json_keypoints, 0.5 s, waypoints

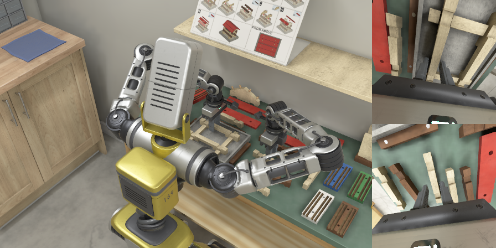R 387 -200 57, 0 0 -100, 100 -4 0, 29. L 405 73 41, 0 0 -100, -100 0 0, 28. Base. Camera -650 -665 1198, 57 48 -66, 62 -79 -4
{"right": {"points": [387.3, -201.0, 176.6, 363.0, -199.5, 56.7, 411.4, -201.5, 56.6]}, "left": {"points": [404.8, 73.2, 161.0, 380.6, 73.0, 41.0, 428.7, 73.1, 41.0]}, "base": [0.0, 0.0, 0.000]}

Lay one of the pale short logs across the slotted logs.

{"right": {"points": [387.3, -201.0, 176.7, 363.1, -199.4, 56.7, 411.6, -201.5, 56.7]}, "left": {"points": [406.8, 73.7, 180.6, 382.5, 73.2, 60.6, 430.8, 73.3, 60.6]}}
